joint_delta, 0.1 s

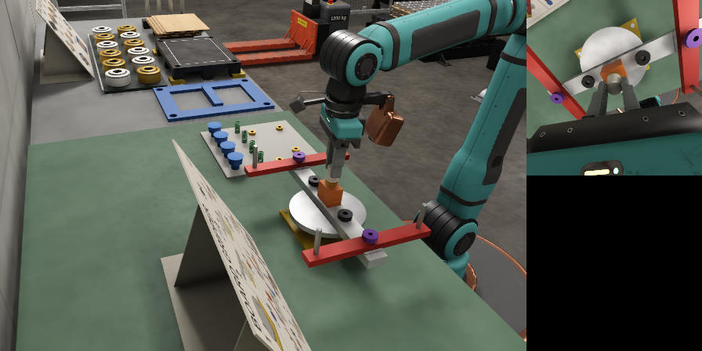R joints -7 -15 114 0 81 -160, 498 57 156, 0 0 -100, -21 -98 0, 24. Base. Camera 942 716 632, -34 -77 -54, -92 38 4

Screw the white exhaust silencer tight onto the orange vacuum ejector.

R499502509499491502494 B500500500
